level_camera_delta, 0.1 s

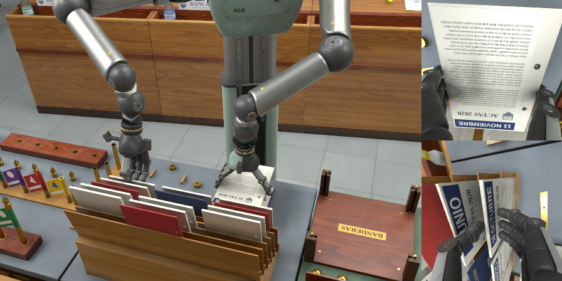R -286 947 1029, -10 95 -29, 32 31 90, 22, tips 0 -21 145, 23 19 146, 0 19 147, -23 19 146. L 40 1063 1097, -3 100 1, 93 3 -36, 126, tips 0 83 141, 23 -82 142, 0 -81 142, -23 -81 142. Base. Camera 1165, -4 62 78, 100 6 0

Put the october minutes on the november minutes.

R499505500501500501501t500501500i500499500m500500500r500500500 L500504501500500500500t500483507i500510505m500509504r500509504 B500500500
